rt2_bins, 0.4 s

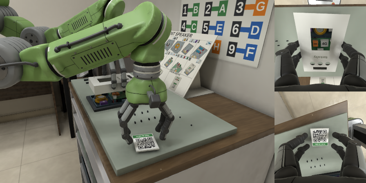R 449 -348 917, 0 0 -100, -98 22 0, 66, tips 18 -41 147, 18 41 147, -18 41 147, -18 -41 147. L 458 -48 967, 0 1 -100, -1 100 1, 104, tips 19 61 147, 18 -59 147, -18 -59 147, -18 61 147. Base. Camera 272 -703 1184, 37 85 -36, 92 -40 1

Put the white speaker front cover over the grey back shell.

0 128 128 128 128 128 128 121 128 128 128 128 128 128 128 128 128 128 128 128 127 126 127 126 129 132 75 128 128 128 128 128 128 128 128 128 128 128 128 128 128 128
